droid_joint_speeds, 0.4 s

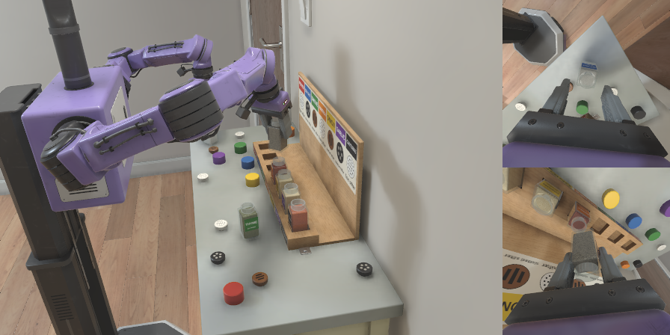R joints 116 27 75 97 -53 -77 44, 528 -1 174, 24 26 -94, -72 70 0, 45. L joints 120 95 71 134 -40 -124 34, 348 347 118, 0 -1 -100, 75 66 -1, 58. Torso joints 762. Base. Camera 340 -1089 660, 9 88 -47, 99 -13 -7

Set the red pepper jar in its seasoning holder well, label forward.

[-0.27, -0.51, 0.20, -0.49, 0.09, -0.04, -0.65, 0.63, 0.00, 0.04, -0.01, 0.02, -0.04, 0.02, -0.03, 0.38, 0.001, 0.000, 0.000, 0.000]
